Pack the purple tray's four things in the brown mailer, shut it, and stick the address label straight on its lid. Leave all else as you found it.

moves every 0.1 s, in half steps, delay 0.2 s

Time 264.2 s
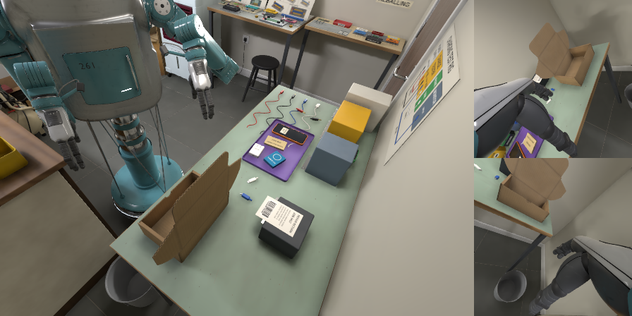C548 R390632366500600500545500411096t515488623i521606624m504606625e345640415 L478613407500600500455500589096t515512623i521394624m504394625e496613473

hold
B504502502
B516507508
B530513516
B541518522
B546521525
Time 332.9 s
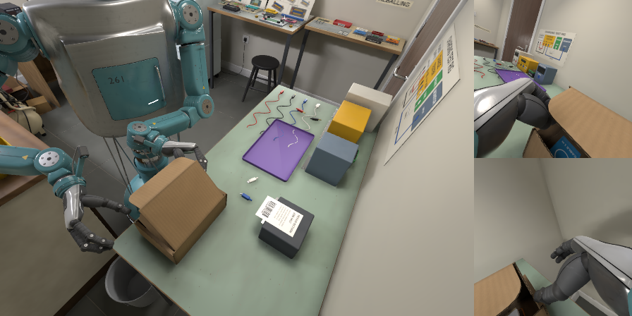C548 R438629307587548488495484401075t515502625i521592626m504591626e328603345 L482636353552541425416513448000t517460624i518446626m504448624e473634435

R513444510491464543500
R517448515491464543500
R522454518491464543500
R533462522492464545500
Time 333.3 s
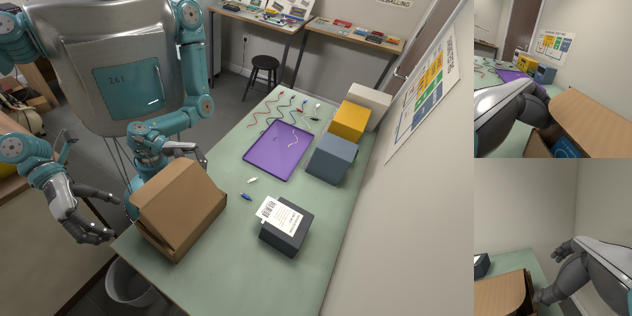C548 R440618309570571503524480405077t515501624i521592626m504593626e327587338 L482636353552541425416513448000t517460624i518446626m504448624e473634435

R545472528491464546500
R556484535489464544500
R564494539491464543500
R572502542491464543500e619460479
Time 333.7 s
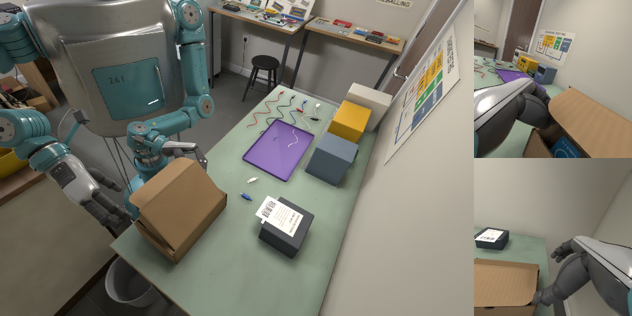C548 R448611316538592513557488419077t515501624i521592626m504593626e342573329 L481636353552541425416513448000t517460624i518446626m504448624e473634435

R576506544491464543500
R575510545490464542500
R566516542491470537500
R550528534493478526500
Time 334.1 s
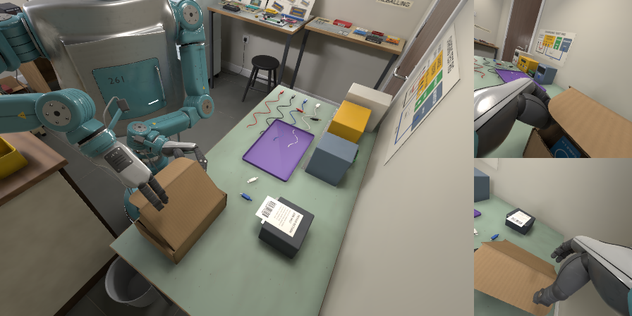C548 R460612324507599513576503435077t515501624i521592626m504593626e362567327 L482636353552541425416513448000t517460624i518446626m504448624e473634435

R531538524495486517500
R516542513
R508540507
R504536505
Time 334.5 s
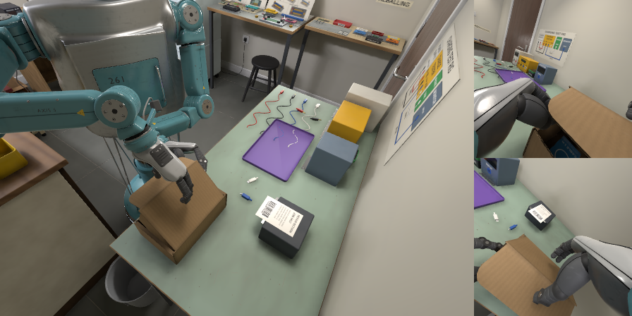C548 R469619330487599508583515446077t515501624i521592626m504593626e381566329 L481636353552541425416513448000t517460624i518446626m504448624e473634435

R502528506
R502516503 Lt492481492m500501500
hold
R500506500t502504501
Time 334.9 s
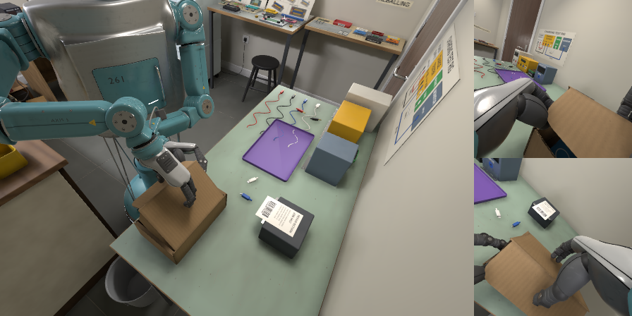C548 R470625331487599508583515446079t514498624i521592626m504593626e383570330 L481636353552541425415513448000t516460624i518446626m504448624e473634435

hold
Rt502505501 Lt496489496i501511496
Rt502506501 L500500497t500499500i500501500m500500499e506494495
Rt503506501 Lt500501500i500499500m500499500e509492493
Lt500502500i500499500m500498500
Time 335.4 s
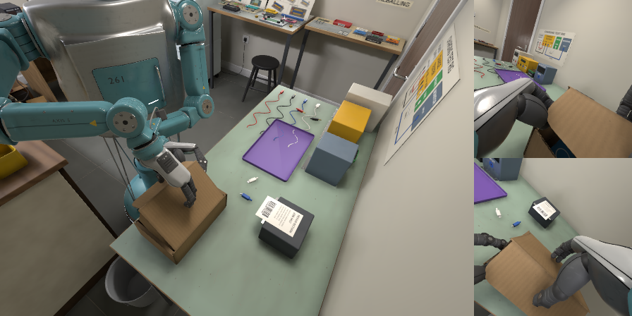C548 R470625331487599508583515446079t514498624i521592626m504593626e383570330 L481637353552541425415513448000t515461624i518446626m504448625e473634435

Rt503506501 Lt500502499i500498499m500497500
Rt503507501 Lt500503499i499498499m500497500
L492500503t500508500i500492500m500493501
L482500517t500509501i502493500m500493501
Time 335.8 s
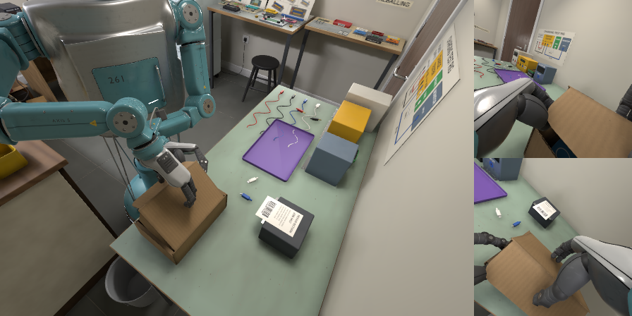C548 R470625331487599508583515446079t514499624i521592626m504593626e383570330 L482637353552541425415513449004t515463624i518443626m504445624e474633434

Rt503507500 L476496531t500509501i503496500e480516523
Rt503506500 L480494542t500503500e475520536
L491488550t500499500e479522547
Rt501503500 L510478558t500497500e488522558
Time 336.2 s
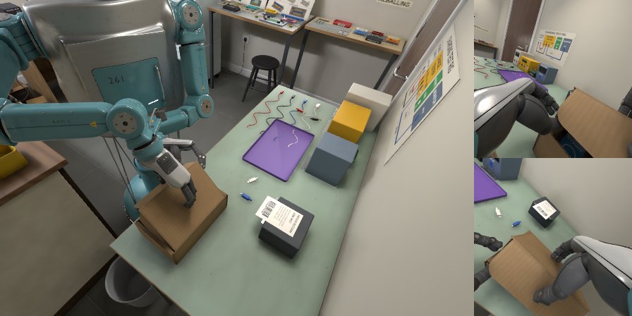C548 R470626331487599508583515446074t516503625i521592626m504593626e383570330 L478636358551541425415513449019t515471624i520437626m504438625e472635437

Rt501502500 L522476559e490522562
Rt501501500 L520478551e488516553
Rt501500500 L513486533e489510537
Rt500500501 L506494513e492504516
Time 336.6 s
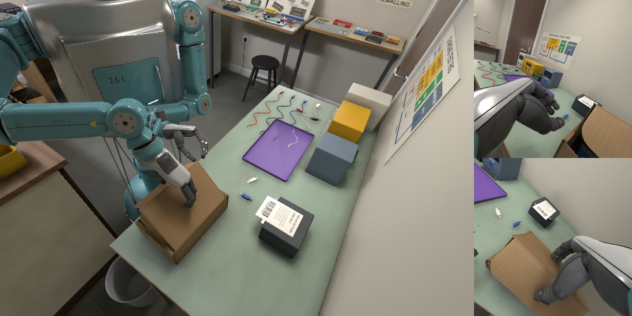C548 R470626331488599508583515446073t516504624i521592626m504593626e383570330 L480632370551542425415513449017t515469624i521437625m504438625e469640449

L502498503
Rt500499500 L500500500
hold
R500502500499500498500t499498500i500496500m500495500
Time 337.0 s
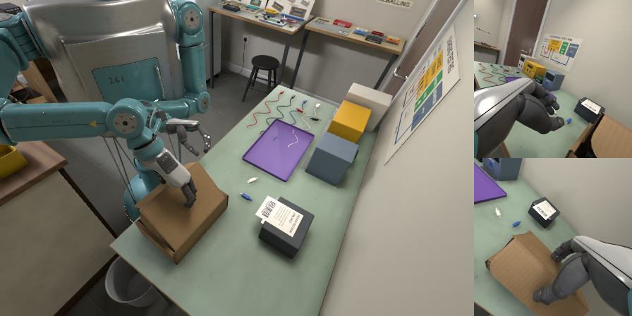C548 R470626331488599508583515446075t516502625i521592626m504593626e383570330 L481630373551542425415513449016t515469624i521437625m504438625e468641454

R500504500496500495500t499498500i500490500m500490500
R502506499494500492500i500489500m500488500e490498497
R500506497494500489500t499505500i500501500m500502500
R500506497494500489500t500510500i500503500m500504499
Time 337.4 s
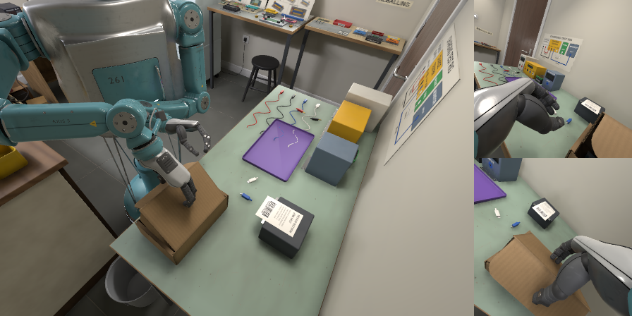C548 R470626331490599506583512446072t516499625i521586626m504586626e382570330 L481630373551541425415513449016t515469624i521437625m504438625e468641454

R502508499493500488500t500512500i499500500m500502499
R502506499491500489500i500497500
R502506499491500489500t500507500i500496500m500497500
R503506498493500488500t500507500i500495500m500497500
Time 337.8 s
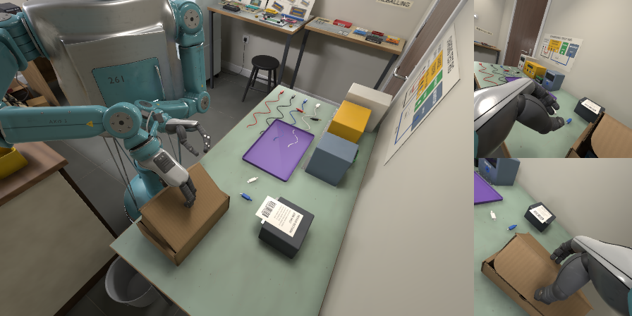C548 R471627331499600500584501445064t516507624i521586626m504586625e379571329 L481630373551541425415513449016t515469624i521437625m504438625e468641454

R503508498493500488500m500497500
R503508498493500488500t500507500i500496500m500497500
R503506498494500489500t500507500i500496500m500497500
R503504498497500492500t500507500m500497500
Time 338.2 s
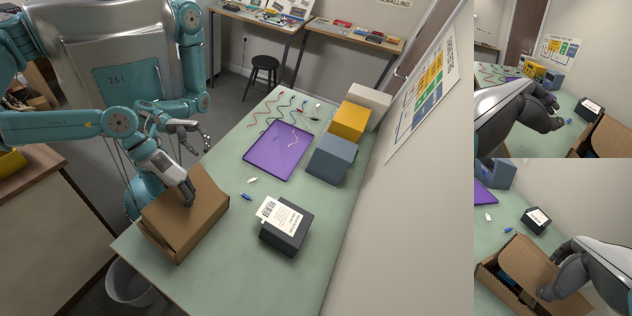C548 R471628330506600496584492446058t515510624i521582626m504584625e377573329 L481630373551541425415513449016t515469624i521437625m504438625e468641454

R503504498498500497500t500507500i500497500m500497500
Ri500497500m500497500
Rt501506499i500496499m500497500
R500502500i500495499m500497500
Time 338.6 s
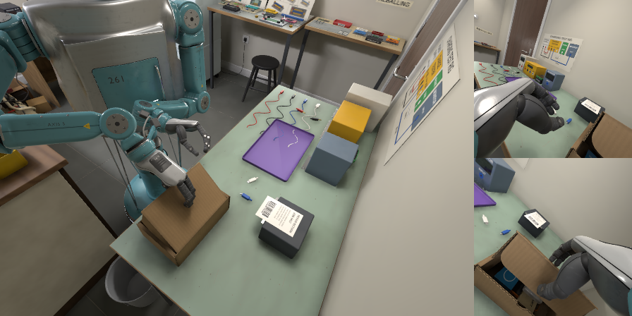C548 R472628330511599493583487446052t515513624i521580626m504580625e375575328 L481630373551541425415513449016t515469624i521437625m504438625e468641454

Rt501506500
hold
R497508502496500495500t500504500i500497500
R491518505490500485500t500503500i500498500m500498500
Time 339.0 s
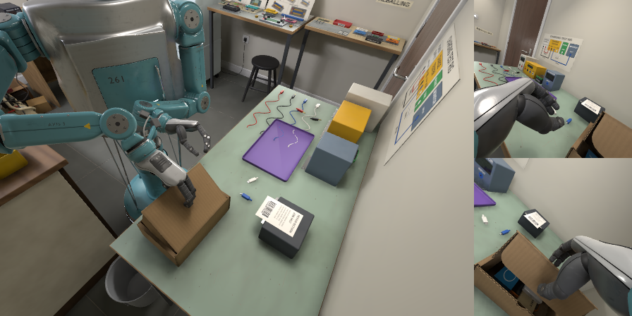C548 R472628330511599493583487446050t515514624i521579625m504579625e376575328 L481630373551541425415513449016t515469624i521437625m504438625e468641454

R486526508486500476500t500501500i500499500m500499500
R485532510483500472500
R486532508483500472500t500501500
R489532506483500475500t501501500i500499500e469552512
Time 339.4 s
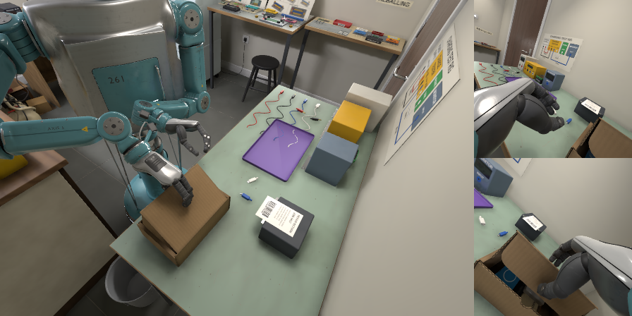C548 R471631331523596485581472448050t515514624i521579625m504579625e371580328 L481630373551541425415513449016t515469624i521437625m504438625e468641454

R491524505487500480500m500499500e477538510
R497514502t500501500
Ri500499500
Rm500499500
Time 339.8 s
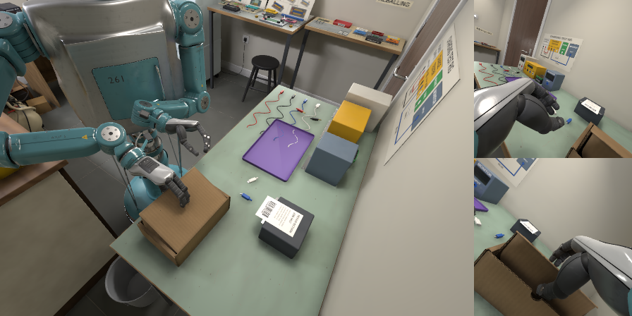C548 R469636332539589475575454452052t515512624i521580625m504580625e364591331 L481630373551541425415513449016t515469624i521437625m504438625e468641454

R500504500500500500500
Rt500503500
hold
R502502499t500504500
R502500499502500503500t500502500i500499500 L512498498502500499500t500502500i500499500m500498500e499502506
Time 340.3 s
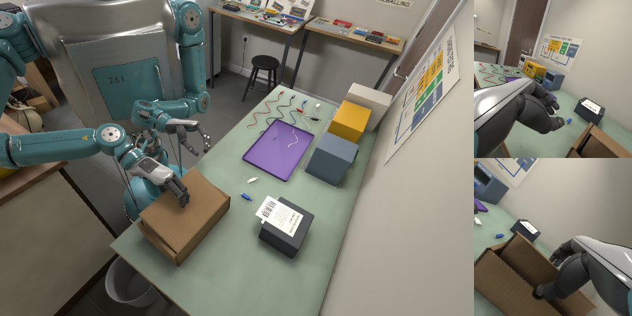C548 R469636332539589475575454452053t515512624i521580625m504580625e364591331 L481630373551541425415513449016t515469624i521437625m504438625e468641454

R502496499507500512500t500501500i500499500m500499500 L537494499503504495500e505504519
R502492499513500520500t500499500i500501500m500501500 L563494493507510489500m500498500e534500527
R500492500516500523500t500499500i500502500m500502500 L588496481512518480500e574492525
R496496501514500524500t500499500i500503500m500502500 L593500469517526473500e596484524
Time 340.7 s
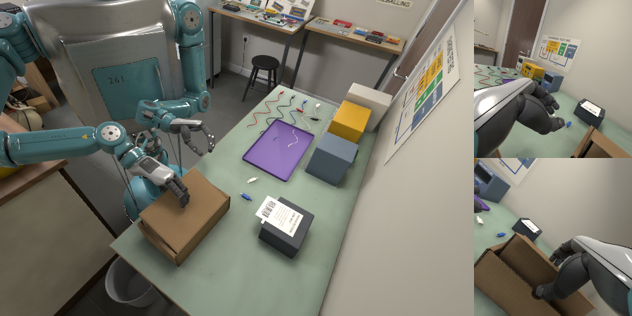C548 R469636332534592478577460450055t515510625i521580625m504581626e365590330 L486630372551542425414517451019t515471624i521436625m504436625e468641456

R494498502514500524500t500499500i500503500m500502500 L581508461521530468500e593478523
R494502505516500523500t500497500i500505500m500505500 L564514455521532465500e583474518
R494504505515500522500i500505500 L548518451521532465500e574470510
R494508502515500522500 L539522449521532465500
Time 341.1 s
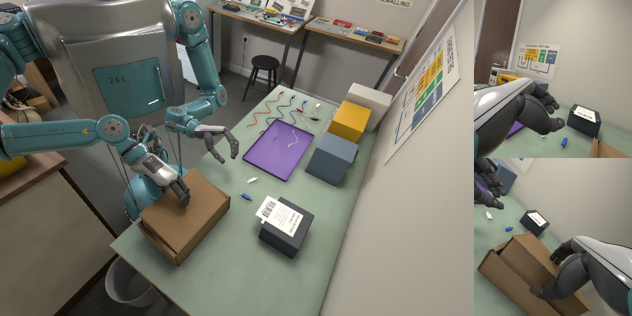C548 R467635333517598488582479447062t515509625i521585625m504586626e369581328 L504630365545542421413540471020t515471624i521436626m504436625e485638461

R497512502513500520500i500502500 L533524445522534467500
R497518502513500520500i500499500m500498500 L530526445524534466500
R497520500512500518500m500497500 L528526445523534464500
R499516498510500515500m500496500 L529526446521532465500
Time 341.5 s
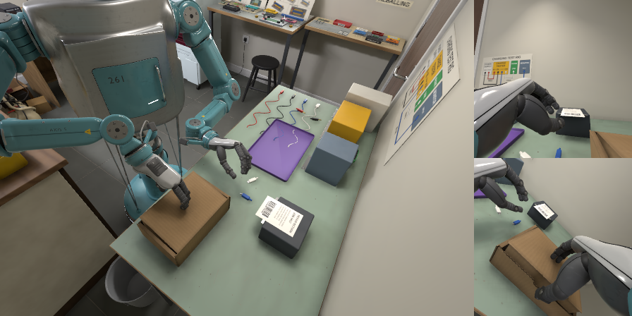C548 R466636334503600498584497446069t515506625i521589625m504591625e373577328 L512635354536544418423563500020t515471624i521436626m504436625e499632462

R498512501506500511500i500499500m500495500 L532524444521532468500e544464478
R500508500 L536520446518526475500e537466473
Rm500496500 L539512456512516483500e522474473
R498496501 L532506469507508492500
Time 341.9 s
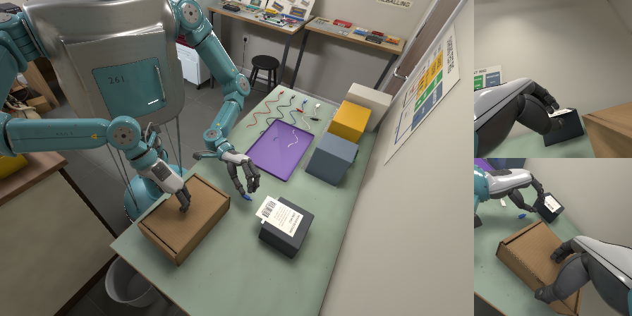C548 R465639334494600504584508446067t515506625i521588625m504589625e377576329 L519640342529549418443578526020t515471624i521436626m504436625e508625458

R497472500 L516502485
R499450493500496500500m500501500
R500446477500484500500
R500460464500474497500
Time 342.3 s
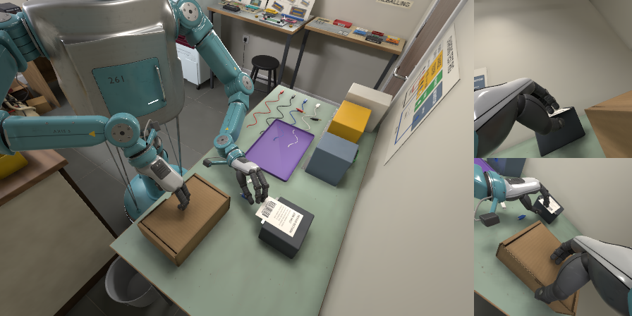C548 R465635334493600504584508447065t515506625i521588625m504586625e377575329 L524642337528551418449580533020t515471624i521436626m504436625e511622454

R497480454500468497500
R496492450499464496500
R497498451499464496500e488500497
R497500451499464496500e492502499
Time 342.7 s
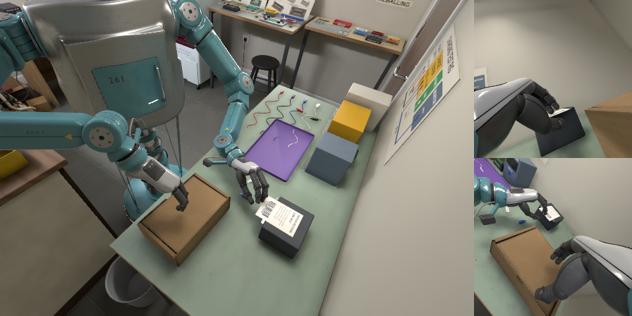C548 R465628326494600503593507464066t515506625i521587625m504587625e373571328 L524641337528551418449580533020t515471624i521436626m504436625e511622454

R496498450499462496500
R495498448499462496500
R496498450499464496500
R498500453499464496500
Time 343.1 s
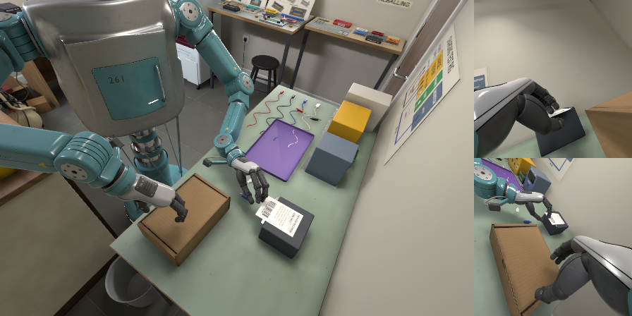C548 R464627315497600501600504491066t515506625i521587625m504587625e371572327 L524641337528551418449580532020t515471624i521436626m504436625e511622454

R498500456498466497500
R497500467498474497500
R498500484
hold
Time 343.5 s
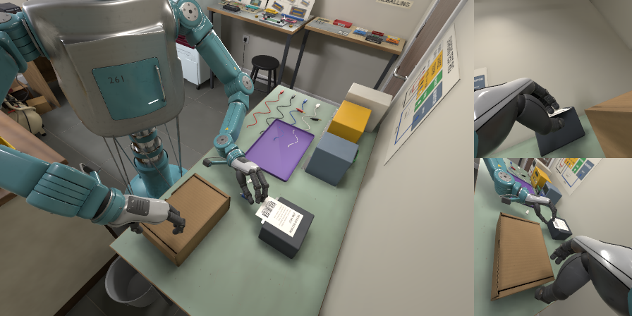C548 R464627305499600500599501516066t515506625i521587625m504587625e376576329 L524641337528551418449580533020t515471624i521436626m504436625e511622454

hold
hold
hold
L515504490498500497500
L529504482495500494500
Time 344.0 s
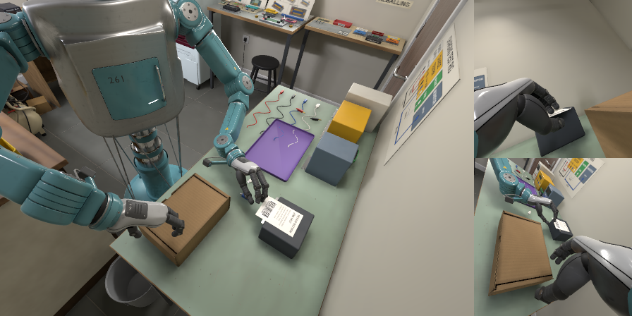C548 R463627304500600500598500519066t515506625i521587625m504587625e377576329 L524641337528551418449580533020t515471624i521436626m504436625e511622454

L529502479495502494500
L526500484496500495500
L515498490
hold
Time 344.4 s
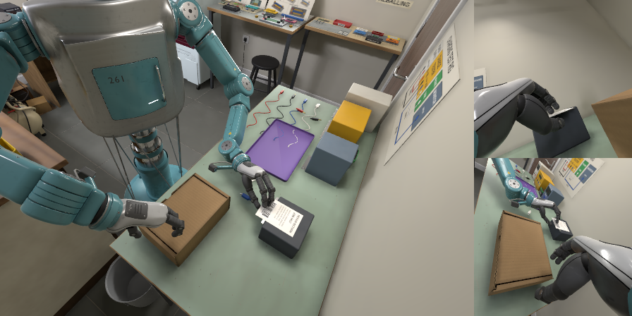C548 R463627304500600500598500519066t515506625i521587625m504587625e377576329 L529642333529547417452583530020t515471624i521436626m504436625e511621451

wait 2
Lt500494500i500505500m500505500
hold
Li500506500m500505500
Lt500495500i500506500m500505500
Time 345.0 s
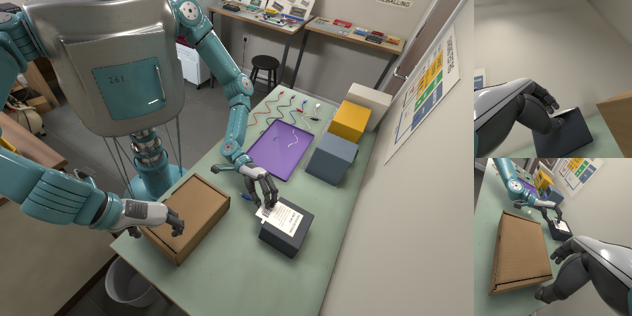C548 R463627304500600500598500519066t515506625i521587625m504587625e377576329 L530642332530547417453583530019t515470624i521437626m504436625e511621449

Lt500495500i500506500m500503500
Li500506500m500500499
Lt500494500i500506500m500500499
Lt500494499
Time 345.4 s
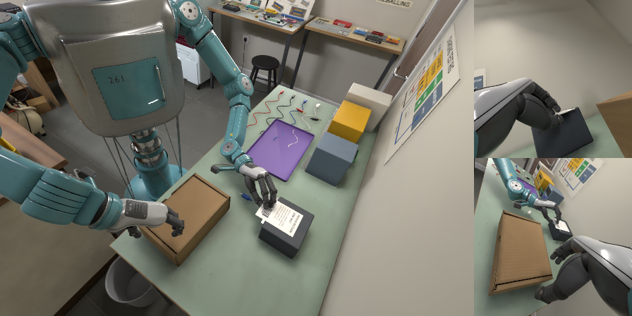C548 R463627304500600500598500519066t515506625i521587625m504587625e377576329 L530641333530547417453583530007t515464625i521444626m504441626e511621449

Lt500495498i500504498m500504499
Lt501491496i500507497m500506498
Lt501487495i499509496m500507498
Li499509496
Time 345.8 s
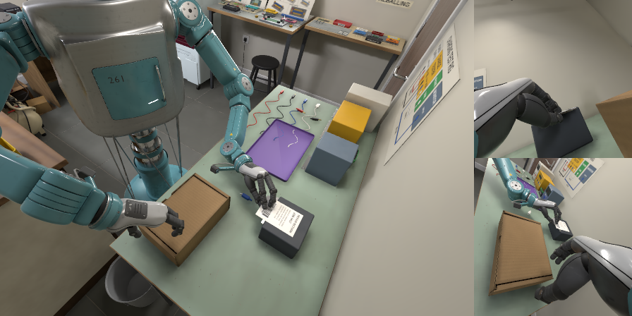C548 R463627304500600500598500519066t515506625i521587625m504587625e377576329 L530641333530547417453583530003t515461625i521447626m504440625e511621449

L498498501t501489496
L497488502
L494472505502502499500
L488454507499502496500m500503498
